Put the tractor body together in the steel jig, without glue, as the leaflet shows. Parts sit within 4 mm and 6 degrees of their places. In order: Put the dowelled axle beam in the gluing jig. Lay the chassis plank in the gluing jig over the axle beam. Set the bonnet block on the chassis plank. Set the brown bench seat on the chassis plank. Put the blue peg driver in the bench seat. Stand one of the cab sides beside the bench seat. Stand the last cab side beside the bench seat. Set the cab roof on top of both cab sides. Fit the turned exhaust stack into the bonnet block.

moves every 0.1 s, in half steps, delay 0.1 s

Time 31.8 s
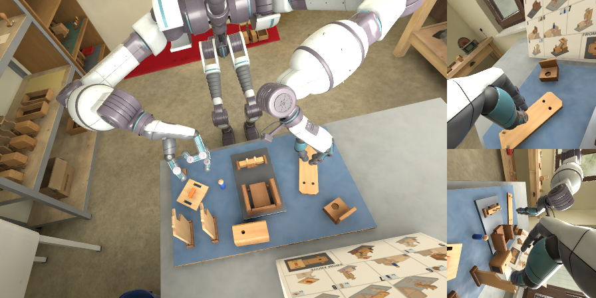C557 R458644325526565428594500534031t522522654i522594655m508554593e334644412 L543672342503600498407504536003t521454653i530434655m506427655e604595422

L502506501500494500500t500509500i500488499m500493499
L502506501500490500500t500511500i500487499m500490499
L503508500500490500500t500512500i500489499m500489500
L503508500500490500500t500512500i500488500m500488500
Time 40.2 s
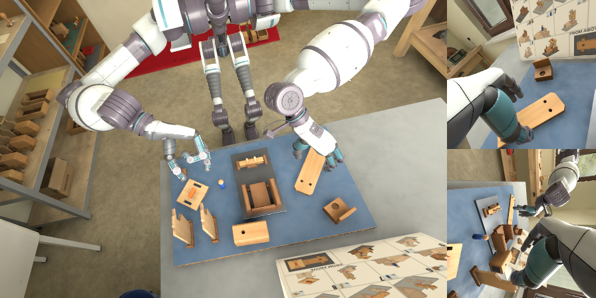C557 R458644325526565428594500534031t522522654i522594655m508554593e334644412 L546675341503600498413504550074t521489653i530394655m506395655e609598426

L504508498500498500500e498498499
L503508500500496500500
L503506500
L503506500
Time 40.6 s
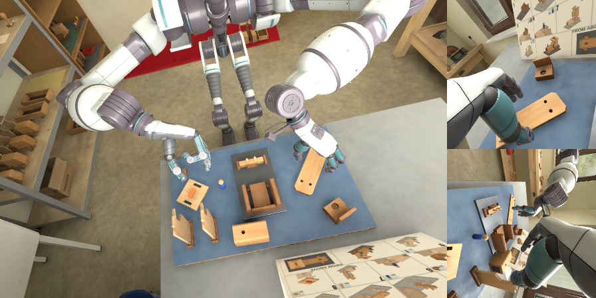C557 R458644325526565428594500534031t522522654i522594655m508554593e334644412 L547677341503600498412504548075t521490653i530394655m506394655e609598425

L504504498
hold
hold
hold
L499512502499498502500
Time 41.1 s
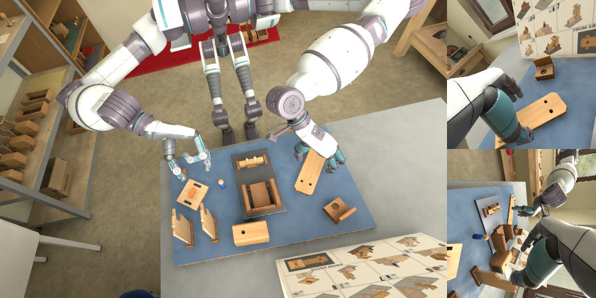C557 R458644325526565428594500534031t522522654i522594655m508554593e334644412 L547678341503600498412504548075t521490653i530394655m506394655e609599425

L499524502500498503500
L500532500
L501530498
L500524500
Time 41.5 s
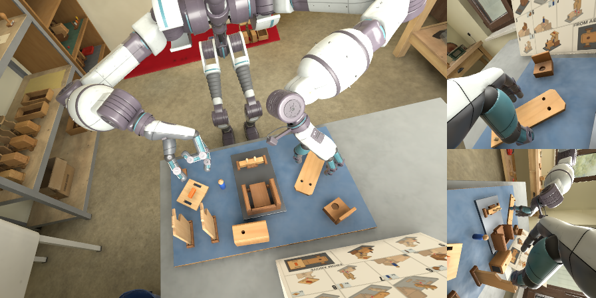C557 R458644325526565428594500534031t522522654i522594655m508554593e334644412 L547682341502600498412503547075t521490653i530394655m506394655e609601425

L500516500e497500498
L500508500e498498499
hold
L500498500
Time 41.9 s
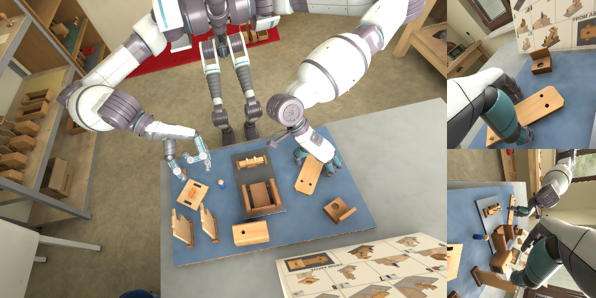C557 R458644324526565428594500534031t522522654i522594655m508554593e334645412 L547685341502600498412503547075t521490653i530394655m506394655e609602424

hold
hold
Lt500495500i500503500m500504500
Lt500494500i500504500m500505500
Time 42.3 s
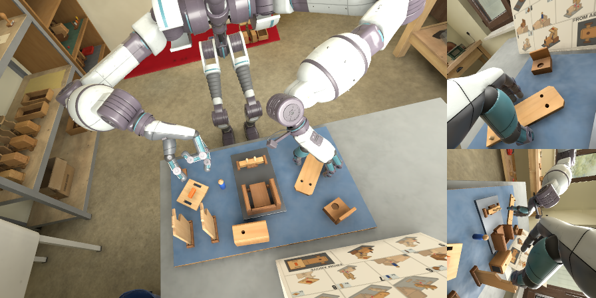C557 R458644324526565428594500534031t522522654i522594655m508554593e334644412 L547685341502600498412503547075t521490653i530394655m506394655e609602424

Lt500494500i500504500m500505500
Lt500496500i500505500m500505500
Lt500496500i500505500m500505500
Li500505500m500505500
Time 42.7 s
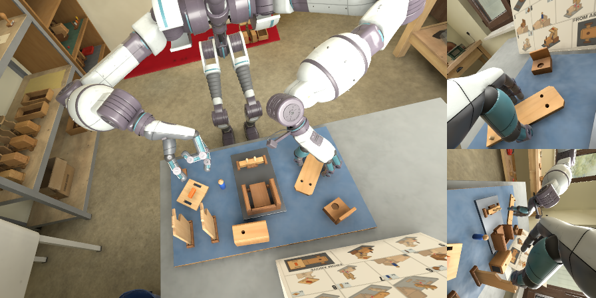C557 R458644325526565428594500534031t522522654i522594655m508554593e334644412 L547685341502600498412503547063t521483653i530400655m506400655e609602424

Lt500497500i500505500m500505500
Lt500496500i500505500m500505500
Lt500501500i500506500m500501500
Lt500500499i500501500
Lt500494499i500503499m500502499
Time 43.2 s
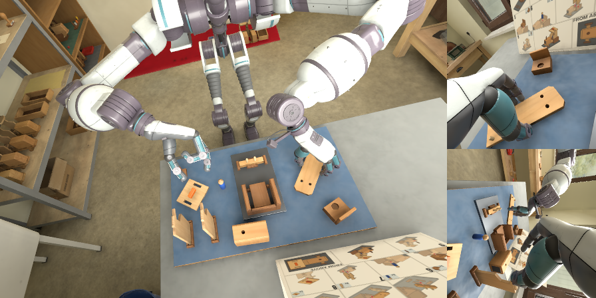C557 R458644325526565428594500534031t522522654i522594655m508554593e334644412 L547685341502600498412503547056t521482653i530406655m506405655e609602424

Lt500492499
Lm500503500
Li500503500
Lm500503500
Li500503500
Lt501494500i500503500
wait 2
L500500500
hold
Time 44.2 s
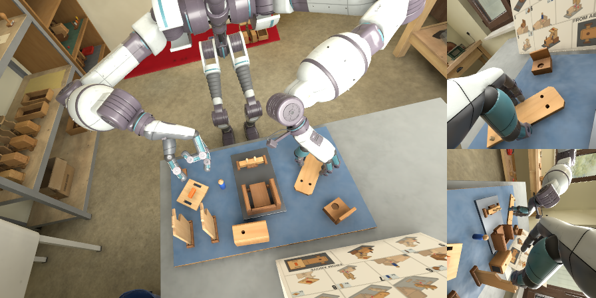C557 R458644325526565428594500534031t522522654i522594655m508554593e334644412 L547685341502600498412503547052t521480653i530407655m506406655e609602424

L501500498t500493499i500504499m500504499
L501500498
hold
L500500500i500503500
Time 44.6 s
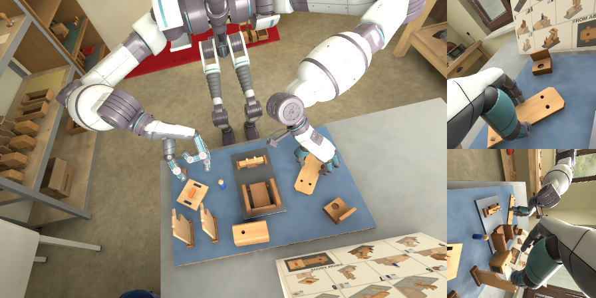C557 R458644325526565428594500534031t522522654i522594655m508554593e334644412 L547684341502600498412503547046t521476653i530411654m506409654e609602424

L500500500t500495500i500503500m500502500
L500498500t501495500i500503500m500503500
L500496500t501494500i500503500
L500494500t501495499i500503499m500503499
L500490500t500495499
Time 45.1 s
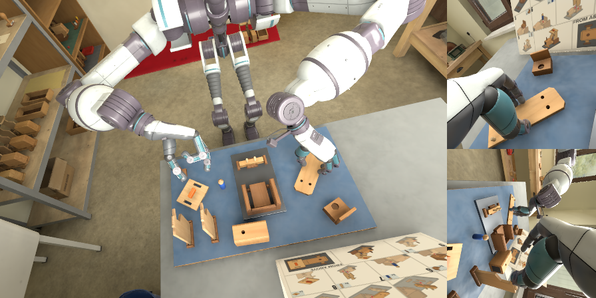C557 R458644325526565428594500534031t522522654i522594655m508554593e334644412 L547684341502600498412502547039t522472653i530414654m506410654e609602424

L500486500t500494499i500503499m500503499
L500484500t500492499i500504500m500504499
hold
L500494500t501490498i500505499
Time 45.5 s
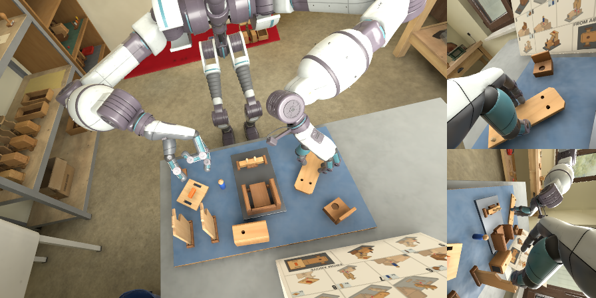C557 R458644325526565428594500534031t522522654i522594655m508554593e334644412 L547682341502600498412503547039t522472653i530414654m506411654e609601425

Li500506499
Lt501489498m500505499
Lt501488497i500507498
L500486500500508500500t501487497
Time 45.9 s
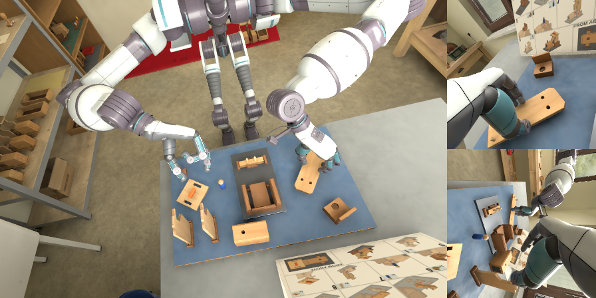C557 R458644325526565428594500534031t522522654i522594655m508554593e334644412 L547681341502600498412503547039t522471653i530415654m506410654e609601425

L500462500500520500500t501486497i500508498m500506498e513476522
L497444500500530500500t501485497
L492442501500536500500t502484497i500509498
L486452499499538502500t502483496i500510498m500507498
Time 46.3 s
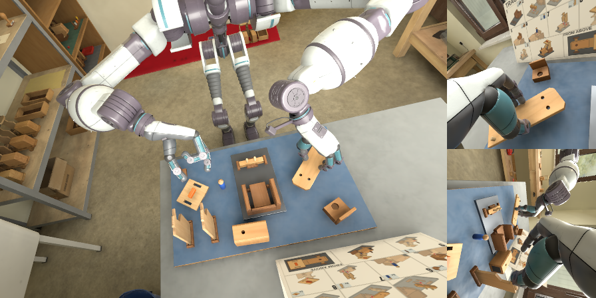C557 R458644325526565428594500534031t522522654i522594655m508554593e334644412 L547673341502600498420503560039t521472653i530415654m506410654e612597428

L480464497499540502500e518488526
L475472497499540502500t502481495i500511497e517488525
L474476495499540502500
L474480498499540502500t502479495i500512497m500508498
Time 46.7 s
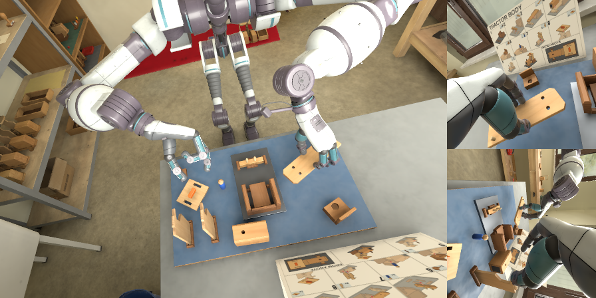C557 R458644325526565428594500534031t522522654i522594655m508554593e334644412 L543666340501600497440503580038t521471653i530415654m506410655e615594434

L474482498499540502500
L472484497500538500500
L471486496500538500500e510498513
L469488495500540503500e509500512
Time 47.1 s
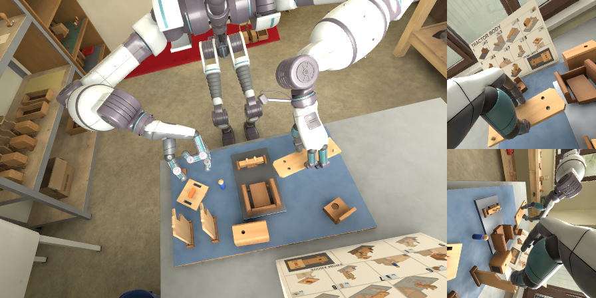C557 R458644325526565428594500534031t522522654i522594655m508554593e334644412 L537663340501600497464503593038t521471653i530415654m507410655e618595437

L470490497500540503500e510502513
L471492496499540502500e510506510
L469492495499540502500
L469492495500538503500
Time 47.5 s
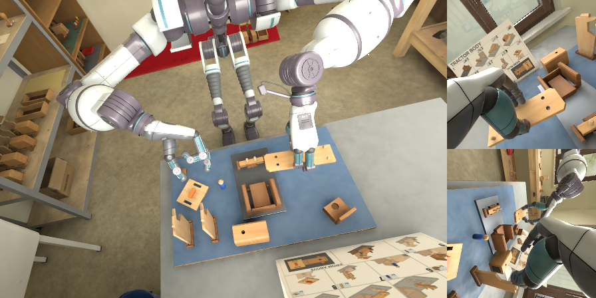C557 R458644325526565428594500534031t522522654i522594655m508554593e334644412 L530661339500600497492503600038t521471653i530415654m507410655e619595439

L468494496500538503500
L468494496499540502500
L468494496500540500500e500502497
L468494496502540501500
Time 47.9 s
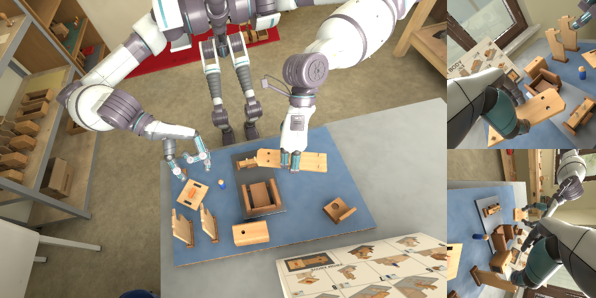C557 R458644325526565428594500534031t522522654i522594655m508554593e334644412 L524659338499600497519503598038t521471653i530415654m507410655e620597438

L466492495502540501500
L466494495500540503500
L466494495499538502500
L469494495499538502500e489512482
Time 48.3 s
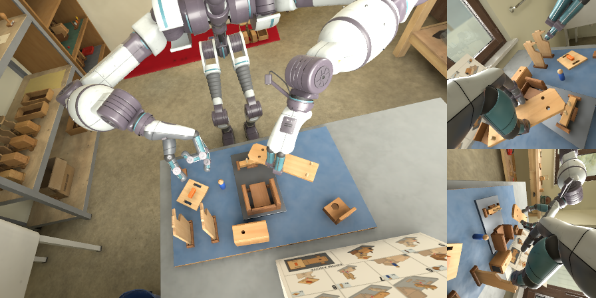C557 R458644325526565428594500534031t522522654i522594655m508554593e334644412 L517658337499600498546502589038t521471653i530415654m507410655e618598436

L468494496500540500500e486508479
L468494496502540501500
L466494495502540501500
L466496495502538501500
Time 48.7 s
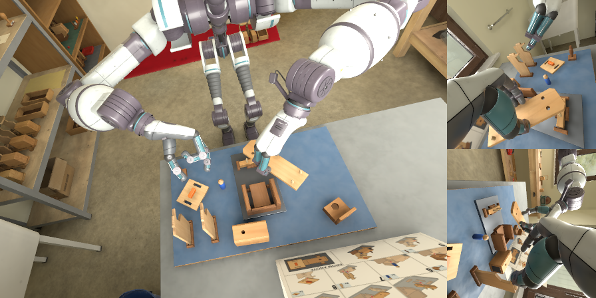C557 R458644325525565428594500534031t522522654i522594655m508554593e334644412 L511657337499600499566502575038t521471653i530415654m507410655e616600432

L466494495500538500500
L468496496500540500500e477520470
L468496496500540500500
L470500497500540500500
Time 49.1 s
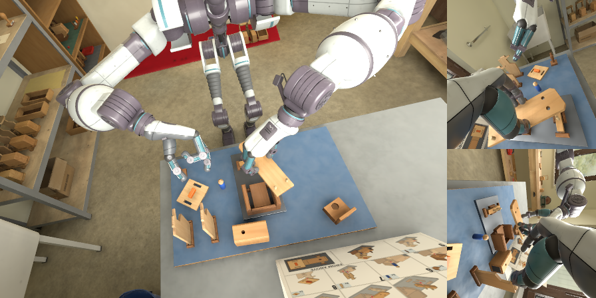C557 R458644325525565428594500534031t522522654i522594655m508554593e334644412 L504656336499600499586502551038t521471653i530415654m507410655e611605426

L471504496500540500500
L476514495500538500500
L482528497500534500500e471530469
L490538497501526498500e482522481
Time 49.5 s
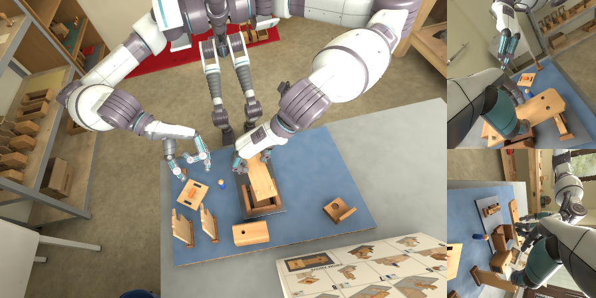C557 R458644324525565428594500534031t522522654i522594655m508554593e334644412 L498658335499600499597501525038t521471653i530415654m507410655e605611418

L496538499
L500526500
L502518501
L500508500
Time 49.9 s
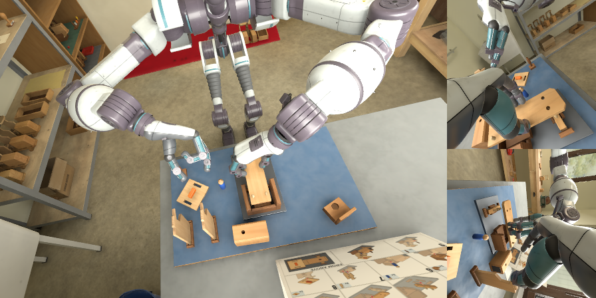C557 R458644324526565428594500534031t522522654i522594655m508554593e334644412 L498664335499600500599501517038t521471653i530415654m507410655e603615416

hold
hold
hold
L502510504499498502500
L502522507499496502500
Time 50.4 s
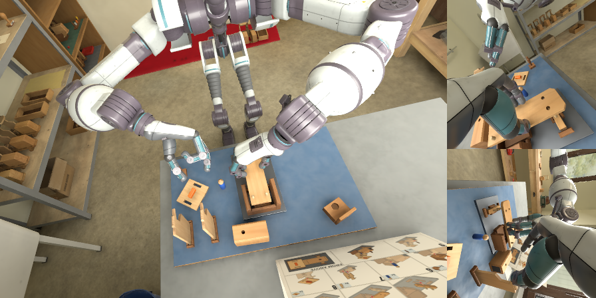C557 R458644324526565428594500534031t522522654i522594655m508554593e334644412 L497665335499600500599501517038t521471653i530415654m507410655e603616416

L502528507
L502526504
L500526500
L500526500e502504501
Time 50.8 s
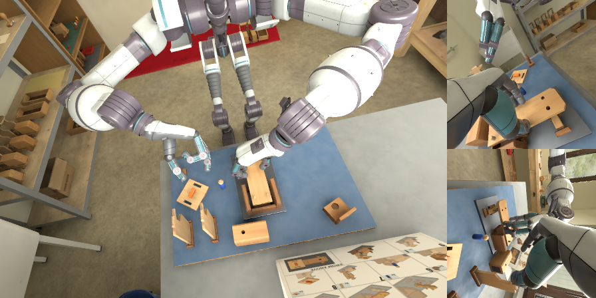C557 R458644325526565428594500534031t522522654i522594655m508554593e334644412 L498670336499600500598501519038t521471653i530415654m507410655e604618417

L500522500e502504501
L500522500e502504501
L500522500e502510501
L500520500
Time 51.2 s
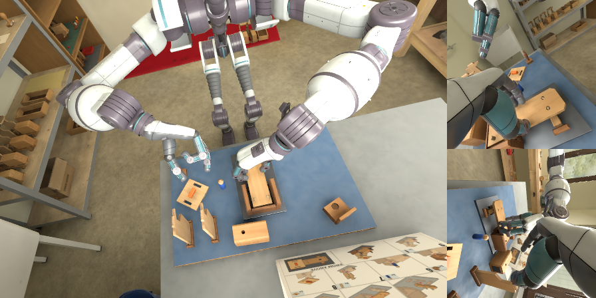C557 R458644325526565428594500534031t522522654i522594655m508554593e334644412 L498675336499600500598501519038t521471653i530415654m507410655e604620417

L502512501
hold
hold
L500502500
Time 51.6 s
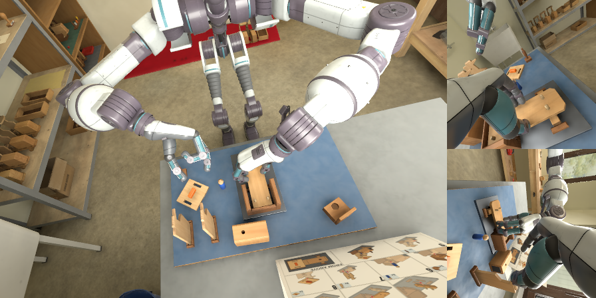C557 R458644325526565428594500534031t522522654i522594655m508554593e334644412 L498677336499600500598501519038t521471653i530415654m506410655e605621417

hold
Lt503482495i500510497m499507497
Lt502492498i500502499m499502498
Lt501504500i500493500m499497499
L500500500t501508501i500490501m500495500
Lt501510501i500490501m500495501
Lt500510501
Lt500504500i500499500m500499500
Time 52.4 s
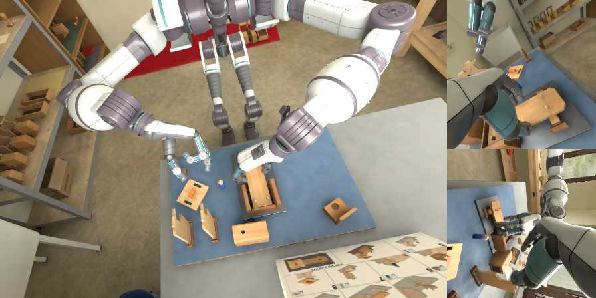C557 R458644325526565428594500534031t522522654i522594655m508554593e334644412 L498677336499600500598501519053t522479653i530405655m506405655e604621417

L500498500t499500500
L500496500t500498500
hold
L500496500
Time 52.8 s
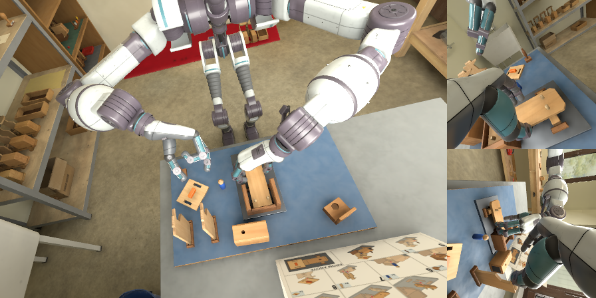C557 R458644325526565428594500534031t522522654i522594655m508554593e334644412 L498677336499600500598501519055t521480653i530405655m506405654e605621417

hold
hold
hold
R484516498 L498474496498494499500t500502500i500498500m500498500
R466534495 L497448490498488499500t500505500i500495500m500495500
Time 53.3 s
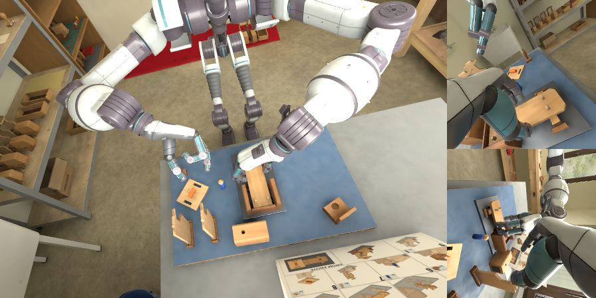C557 R458644325526565428594500534031t522522654i522594655m508554593e334644412 L498677336499600500598501519054t521479653i530405655m506405654e605621417

R446552492 L492438477494478498500t500508500i500492500m500492500
R439560492 L491454466492468497500t500511500i500490500m500490500e493452500
R444558491 L488470459491462496500t500510500i500491500m500490500e490444500
R456546492 L491478456491462496500
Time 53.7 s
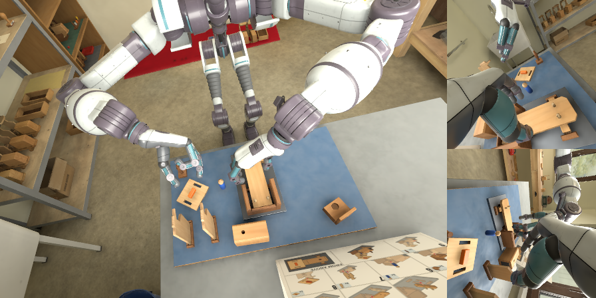C557 R449653323526565428594500534031t522522654i522594655m508554593e328646419 L497667332500600496594501533069t521487653i530397655m506397654e604614417

R474526495 L491486456489462494500m500497500
L491490456490462493500
L488492456490462493500
L488494456490462493500e462452484
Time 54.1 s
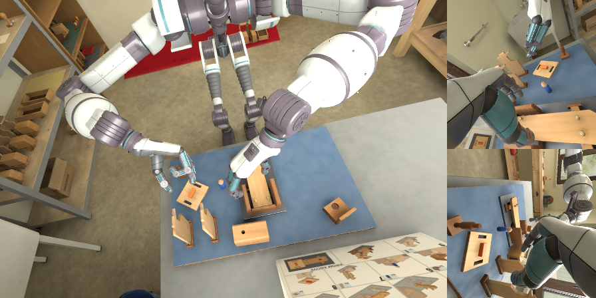C557 R443659322526564428594500534031t522522654i522594655m508554593e325648423 L495663322506599491582500557082t521493653i530391655m506391654e600604415

L488494456490462493500
L488492456492460491500
L489494454493460490500
L487494453493462490500
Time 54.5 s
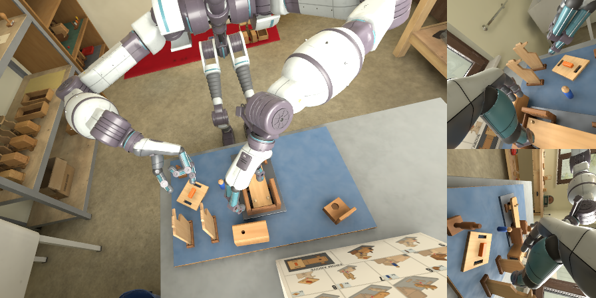C557 R443659322526565428594500534031t522522654i522594655m508554593e325648423 L493662313513599489564500577082t521493653i530391655m506391654e591596412

L487496453494462491500e433468473
L487496453494462491500
L487494453494462488500
L487494453495462486500
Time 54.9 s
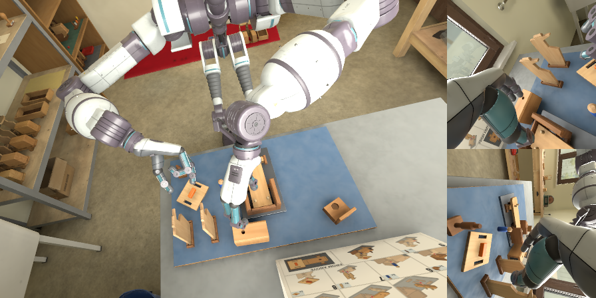C557 R443659322526565428594500534031t522522654i522594655m508554593e325648423 L491661304522597490541500591082t521493653i530391655m506391654e578590406

L487494453497460488500
L489496452498460489500
L489500454498462489500e403496470
L489508457498462489500
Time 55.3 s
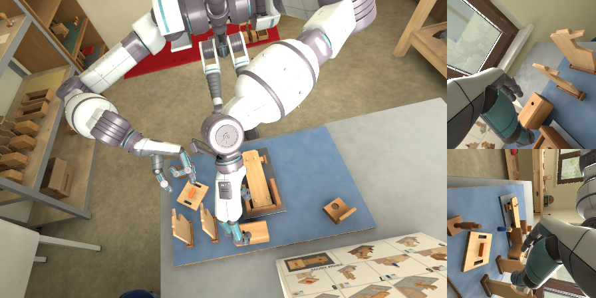C557 R443659322526565428594500534031t522522654i522594655m508554593e325648423 L489659295531595496515499599082t521493653i530391655m506391654e562588400

R500500500498500499500 L491522466498466489500
L494538478500470490500
L498538489499482492500
L501530496
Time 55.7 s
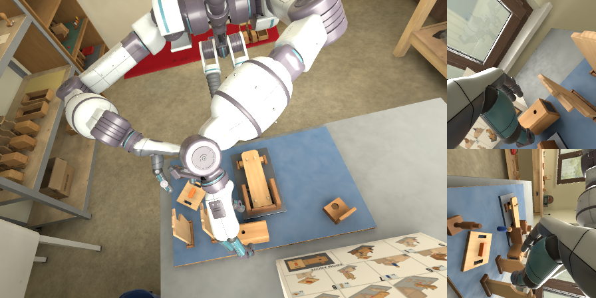C557 R443659322526564428594500534031t522522654i522594655m508554593e325648423 L487662288536593504491499600082t521493653i530391655m506391654e545591395

L503514500
hold
hold
hold
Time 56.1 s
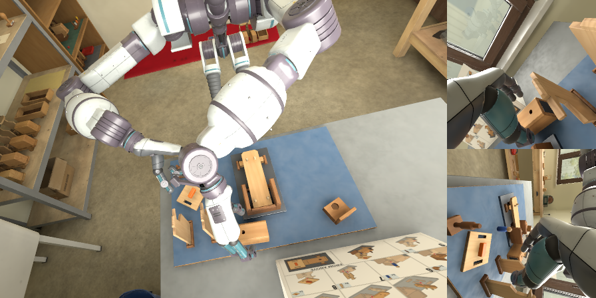C557 R443659322526564428594500534031t522522654i522594655m508554593e325648423 L488666287538592504488500599082t521493653i530391655m506391654e543593394

hold
hold
L498518499t500497500i500503500m500504500
L497534498499500502500t500495500i500504500m500505500e496514495
L498548499i500504500m500505500e501518496
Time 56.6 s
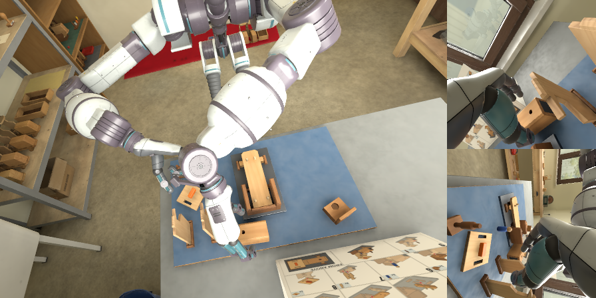C557 R443659322526564428594500534031t522522654i522594655m508554593e325648423 L488667287538592504488501599081t521493653i530392655m506391654e542594393

L501544498t500496500i500504500m500505500e498518493
L500536500t500496500i500505500m500505500e496516495
Re500496500 L500526500t500496500m500505500
L500512500t500496500i500505500m500505500
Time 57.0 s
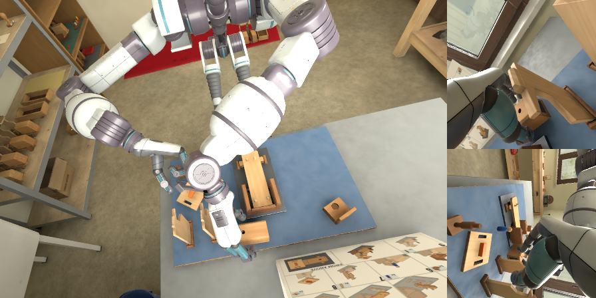C557 R443659322526564428594500534031t522522654i522594655m508554593e325648423 L488676287538593504488501599070t521488653i530397655m506398654e542598392

Lt500496500i500505500m500505500
Lt500496500i500505500m500505500
Lt500496500i500505500m500505500
Lt500496500i500505500m500505500
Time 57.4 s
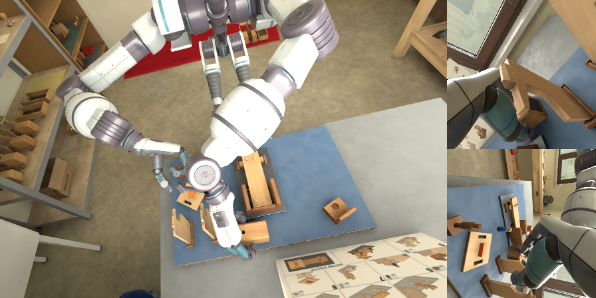C557 R443659322526564428594500534031t522522654i522594655m508554593e325647424 L488678287538593504488501599059t521483653i530403655m506404654e542598392

Lt500496500i500506500m500505500
Lt500496500i500506500m500505500
Lt500496500i500506500m500505500
Lt500500499i500501500m500501500
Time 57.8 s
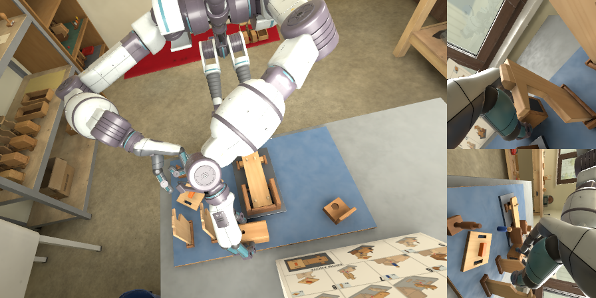C557 R443659322526564428594500534031t522522654i522594655m508554593e325647424 L488678287538593504488501599049t521479653i530410655m506410655e542598392

Lt501489499i500507499m500503499
Lt502478496i500513497m500506498
L500484500500504500500t502469493i499519495m500509497
L500458500500510500500m500509497
L500430503500518500500t502470493i499521495m500512497
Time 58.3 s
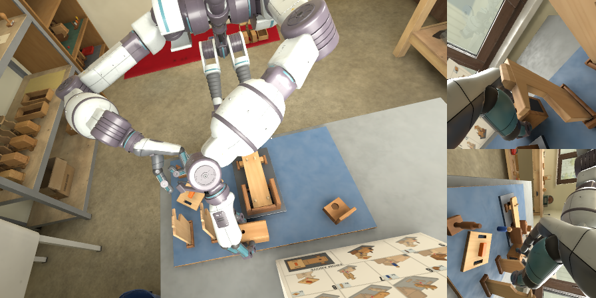C557 R443659322526564428594500534031t522522654i522594655m508554593e325647424 L488677287538593504489501599044t522476653i530412655m506411655e542598392

L498412509500526500500
L501412518500532500500e548452523
L503424530502536501500e560452530
L506442539502536501500e569462531
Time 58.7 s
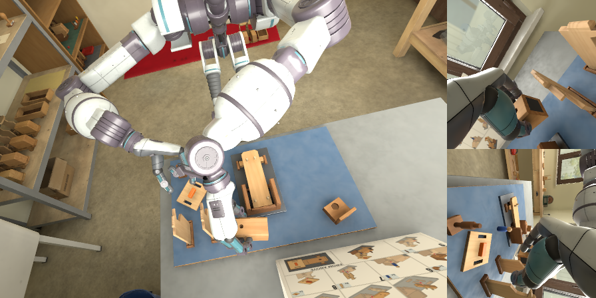C557 R443659322526564428594500534031t522522654i522594655m508554593e325647424 L487662288538592497506501600044t521476653i529412655m505412655e550590396

L507456548500538500500e575470533
L508470553500538500500e576482532
L507478558502538501500e578486536
L507486560502538501500e575494533
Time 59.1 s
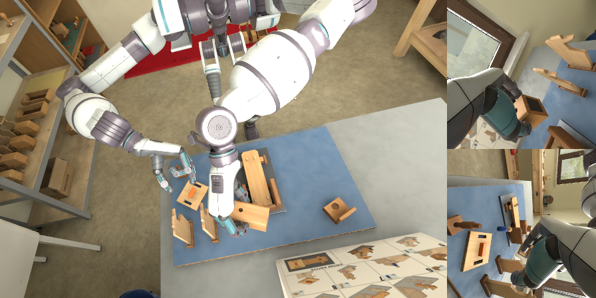C557 R443659322526564428594500534031t522522654i522594655m508554593e325648423 L489652297537592487532501595044t521477653i529413655m505412655e564583403

L509492562502540501500e575496536
L509498564502540501500e574504535
L509500564502538501500e571508535
L508504566502538501500e568512536
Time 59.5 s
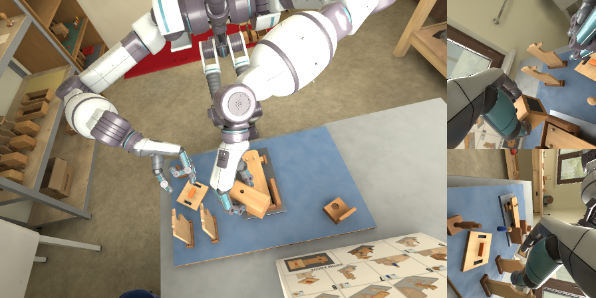C557 R443659322526564428594500534031t522522654i522594655m508554593e325647424 L490650309532592478556501583044t521477653i529413655m505412655e579582410

L510506567502538501500e565514536
L511510568502538501500e565520536
L510514570503540500500e563520537
L510516570503540500500e557522535
